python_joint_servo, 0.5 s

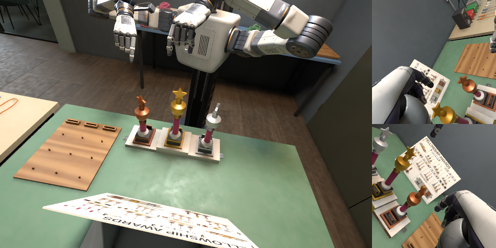R joints 97 59 -70 126 83 -66 28, 478 -130 1092, 20 9 -98, 71 67 21, 55, tips 15 -1 124, 15 94 126, 6 44 75, -10 40 66, -22 39 60. L joints 120 40 -80 117 83 -86 61, 478 84 1176, 15 2 -99, -94 30 -14, 55, tips 15 1 124, 15 -94 126, 7 -43 74, -10 -40 66, -21 -39 59. Torso joints 624. Base. Camera 1009 351 1417, -67 -26 -69, -46 88 12
right.servo_j([1.695, 1.031, -1.225, 2.206, 1.445, -1.156, 0.489])
right.gripper.move(0.055)
right.move_thumb(0.015, -0.001, 0.124)
right.move_index(0.015, 0.094, 0.126)
right.move_middle(0.006, 0.044, 0.075)
right.move_ring(-0.010, 0.040, 0.066)
right.move_little(-0.022, 0.039, 0.060)
left.servo_j([2.100, 0.704, -1.392, 2.044, 1.454, -1.505, 1.057])
left.gripper.move(0.055)
left.move_thumb(0.015, 0.001, 0.124)
left.move_index(0.015, -0.094, 0.126)
left.move_middle(0.007, -0.043, 0.074)
left.move_ring(-0.010, -0.040, 0.066)
left.move_little(-0.021, -0.039, 0.059)
torso.move(0.624)
base.move(0.000, 0.000, 0.000)

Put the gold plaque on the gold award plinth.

right.servo_j([1.694, 1.031, -1.226, 2.206, 1.442, -1.156, 0.490])
right.move_index(0.015, 0.095, 0.126)
right.move_middle(0.006, 0.044, 0.074)
right.move_little(-0.021, 0.039, 0.060)
left.servo_j([2.192, 0.985, -1.323, 2.263, 1.586, -1.681, 1.142])
left.move_middle(0.007, -0.043, 0.073)
